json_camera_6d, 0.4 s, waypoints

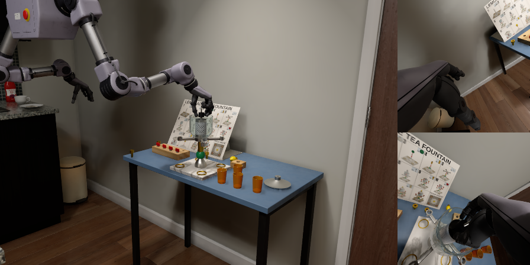R 12 -87 1549, -1 97 22, 90 -9 43, 34, tips 15 22 124, 23 71 125, 5 71 125, -11 40 66, -27 38 60. L -672 -185 1930, -1 97 24, -65 17 -74, 96, tips 15 12 123, 26 -105 124, 5 -106 125, -16 -106 122, -40 -102 103. Base. Camera 562, 1 -97 -24
{"right": {"position": [0.012, -0.087, 1.549], "rotation": [-0.439, -0.207, 0.874, 0.898, -0.087, 0.430], "gripper": 0.034, "thumb": [0.015, 0.022, 0.124], "index": [0.023, 0.071, 0.125], "middle": [0.005, 0.071, 0.125], "ring": [-0.011, 0.040, 0.066], "little": [-0.027, 0.038, 0.060]}, "left": {"position": [-0.672, -0.185, 1.930], "rotation": [0.758, 0.165, -0.631, -0.652, 0.173, -0.738], "gripper": 0.096, "thumb": [0.015, 0.012, 0.123], "index": [0.026, -0.105, 0.124], "middle": [0.005, -0.106, 0.125], "ring": [-0.016, -0.106, 0.122], "little": [-0.040, -0.102, 0.103]}, "base": [0.000, 0.000, 0.000]}

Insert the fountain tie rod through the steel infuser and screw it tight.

{"right": {"position": [0.011, -0.088, 1.549], "rotation": [-0.975, -0.065, 0.212, 0.221, -0.226, 0.949], "gripper": 0.034, "thumb": [0.015, 0.023, 0.124], "index": [0.023, 0.071, 0.125], "middle": [0.005, 0.072, 0.125], "ring": [-0.012, 0.040, 0.065], "little": [-0.027, 0.038, 0.059]}, "left": {"position": [-0.672, -0.185, 1.931], "rotation": [0.758, 0.167, -0.630, -0.652, 0.174, -0.738], "gripper": 0.096, "thumb": [0.015, 0.012, 0.123], "index": [0.026, -0.105, 0.124], "middle": [0.005, -0.106, 0.125], "ring": [-0.016, -0.106, 0.122], "little": [-0.040, -0.102, 0.103]}, "base": [0.000, 0.000, 0.000]}
